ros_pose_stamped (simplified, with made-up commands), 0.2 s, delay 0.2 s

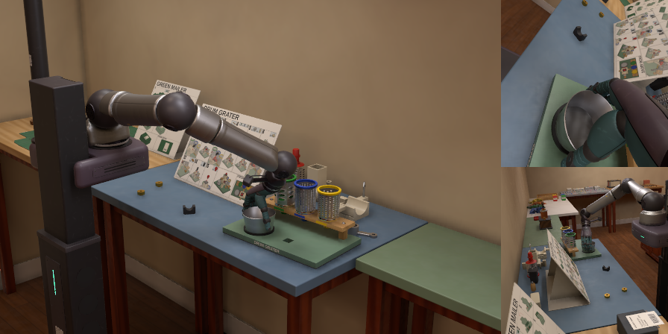R 335 -355 936, 0 0 -100, 21 98 0, 96, tips 15 -14 122, 21 108 123, 4 96 126, -12 96 122, -28 105 102. Base. Camera -1014 -1708 1759, 66 68 -32, 71 -70 0
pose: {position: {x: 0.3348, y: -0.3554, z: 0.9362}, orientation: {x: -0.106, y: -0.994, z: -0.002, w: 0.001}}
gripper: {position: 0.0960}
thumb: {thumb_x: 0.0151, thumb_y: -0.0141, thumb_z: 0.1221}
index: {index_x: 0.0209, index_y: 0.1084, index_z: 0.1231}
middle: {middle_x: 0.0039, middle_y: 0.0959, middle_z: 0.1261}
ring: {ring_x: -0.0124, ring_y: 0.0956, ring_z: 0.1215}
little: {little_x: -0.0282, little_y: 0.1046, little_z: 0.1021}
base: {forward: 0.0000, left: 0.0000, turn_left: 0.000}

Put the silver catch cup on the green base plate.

pose: {position: {x: 0.3345, y: -0.3556, z: 0.9347}, orientation: {x: -0.106, y: -0.994, z: -0.002, w: 0.001}}
thumb: {thumb_x: 0.0152, thumb_y: -0.0180, thumb_z: 0.1206}
index: {index_x: 0.0210, index_y: 0.1127, index_z: 0.1201}
middle: {middle_x: 0.0038, middle_y: 0.1004, middle_z: 0.1262}
ring: {ring_x: -0.0124, ring_y: 0.0996, ring_z: 0.1216}
little: {little_x: -0.0282, little_y: 0.1088, little_z: 0.0995}
